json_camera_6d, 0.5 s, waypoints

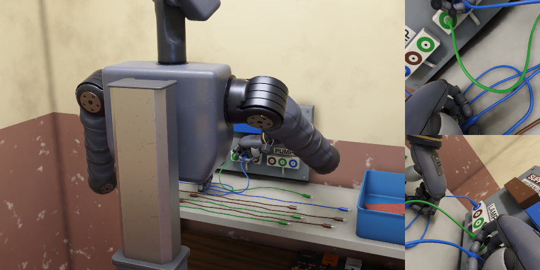R 156 100 1733, -19 78 60, -84 -44 30, 0, tips 17 36 106, 19 56 109, 6 45 63, -10 43 56, -22 42 51. L 9 207 1696, -4 94 34, -40 30 -87, 6, tips 17 -31 107, 18 -62 108, 7 -43 74, -10 -40 67, -21 -39 60. Base. Camera 673, -2 -96 -28
{"right": {"position": [0.156, 0.100, 1.733], "rotation": [-0.501, 0.452, -0.738, -0.845, -0.440, 0.304], "gripper": 0.000, "thumb": [0.017, 0.036, 0.106], "index": [0.019, 0.056, 0.109], "middle": [0.006, 0.045, 0.063], "ring": [-0.010, 0.043, 0.056], "little": [-0.022, 0.042, 0.051]}, "left": {"position": [0.009, 0.207, 1.696], "rotation": [0.914, 0.177, -0.366, -0.404, 0.296, -0.865], "gripper": 0.006, "thumb": [0.017, -0.031, 0.107], "index": [0.018, -0.062, 0.108], "middle": [0.007, -0.043, 0.074], "ring": [-0.010, -0.040, 0.067], "little": [-0.021, -0.039, 0.060]}, "base": [0.000, 0.000, 0.000]}

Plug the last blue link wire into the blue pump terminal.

{"right": {"position": [0.152, 0.101, 1.727], "rotation": [-0.480, 0.468, -0.742, -0.857, -0.430, 0.283], "gripper": 0.008, "thumb": [0.018, 0.030, 0.107], "index": [0.018, 0.062, 0.109], "middle": [0.006, 0.044, 0.063], "ring": [-0.010, 0.043, 0.056], "little": [-0.022, 0.042, 0.051]}, "left": {"position": [0.009, 0.210, 1.697], "rotation": [0.914, 0.178, -0.365, -0.403, 0.296, -0.866], "gripper": 0.000, "thumb": [0.018, -0.035, 0.105], "index": [0.019, -0.056, 0.107], "middle": [0.006, -0.044, 0.073], "ring": [-0.010, -0.040, 0.066], "little": [-0.022, -0.039, 0.059]}, "base": [0.000, 0.000, 0.000]}
